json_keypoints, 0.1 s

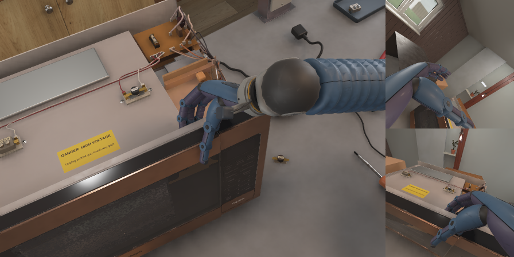R 760 -367 352, 32 42 -85, 79 -61 0, 54, tips 14 -8 144, 23 66 142, 7 56 142, -10 57 137. L 654 46 638, 65 -75 9, -76 -65 5, 116, tips 15 27 139, 23 -111 142, 6 -111 142, -11 -111 137. Camera 519 33 1037, 30 -50 -82, -90 -44 -6
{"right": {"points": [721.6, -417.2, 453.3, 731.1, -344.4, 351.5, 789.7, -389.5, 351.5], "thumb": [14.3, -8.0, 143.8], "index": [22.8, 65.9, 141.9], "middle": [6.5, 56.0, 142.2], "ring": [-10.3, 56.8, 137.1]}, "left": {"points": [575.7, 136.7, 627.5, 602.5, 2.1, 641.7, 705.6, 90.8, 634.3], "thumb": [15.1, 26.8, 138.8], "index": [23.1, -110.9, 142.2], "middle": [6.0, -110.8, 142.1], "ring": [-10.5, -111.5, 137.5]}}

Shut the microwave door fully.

{"right": {"points": [724.1, -418.1, 451.5, 741.3, -351.1, 349.6, 785.1, -385.0, 349.8], "thumb": [15.5, 27.2, 147.8], "index": [20.9, 45.0, 133.9], "middle": [5.2, 44.0, 136.2], "ring": [-10.3, 52.0, 135.3]}, "left": {"points": [576.8, 136.5, 626.9, 603.7, 1.9, 641.2, 706.8, 90.6, 633.7]}}
